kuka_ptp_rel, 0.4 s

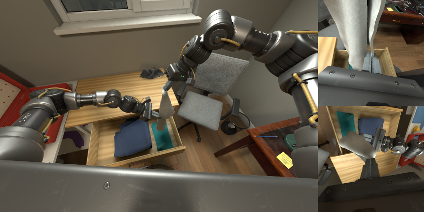R joints 95 22 -82 102 -70 12 -33, 504 -15 515, -3 48 -88, -47 77 43, 4. L joints 65 36 -96 105 -26 2 57, 456 18 312, 1 -81 -58, -100 -1 0, 3. Torso joints 829. Base. Head 3 54. Camera 123 4 890, 58 3 -81, 5 -100 0

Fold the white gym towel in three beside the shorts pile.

R: PTP_REL {A1 -0.98, A2 1.87, A3 1.36, A4 2.26, A5 -0.96, A6 -0.76, A7 10.14}
R: GRIP(1.5)
L: PTP_REL {A1 3.00, A2 0.55, A3 -0.30, A4 0.25, A5 -3.88, A6 0.34, A7 1.79}
L: GRIP(4.5)
